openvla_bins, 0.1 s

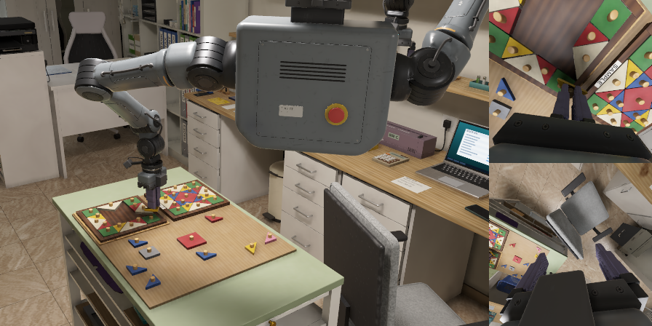R 452 -293 1590, -2 92 39, 99 9 -15, 94. L -303 136 1717, -3 92 39, 48 -33 81, 11. Base. Camera 866, 2 -92 -39

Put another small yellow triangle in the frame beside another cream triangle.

128 128 128 128 128 128 255 115 125 134 129 114 123 1 128 128 128
